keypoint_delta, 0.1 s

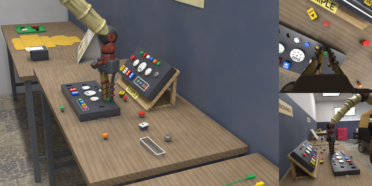R -125 625 1479, 0 100 1, 78 0 -62, 17. Camera 1545, 1 38 93, 100 -2 0

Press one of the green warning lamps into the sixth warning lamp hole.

R500500499487500510510500491
